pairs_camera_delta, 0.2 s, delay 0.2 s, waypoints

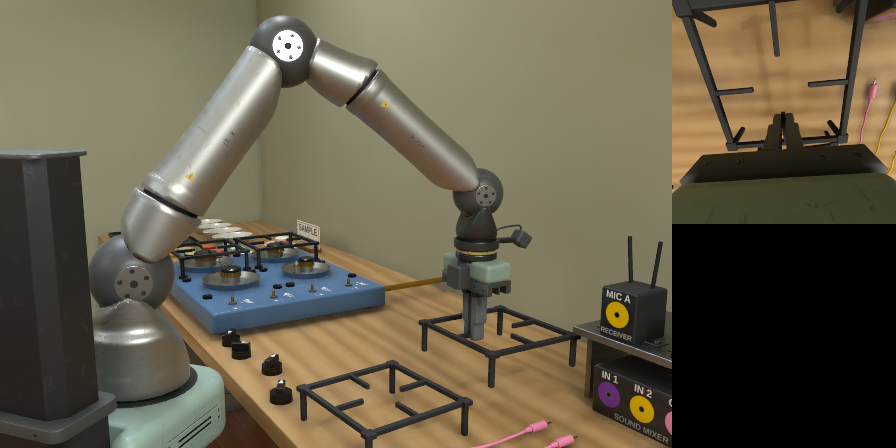R 222 172 1027, 1 99 17, 47 15 -87, 5. Base. Camera 1307, -1 -99 -17

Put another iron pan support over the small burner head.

position x=-23 y=-45 z=+30 rotation rx=+0.2 ry=+0.0 rz=-0.4 grip=-5 | base forward=+0 left=+0 turn_left=+0.1
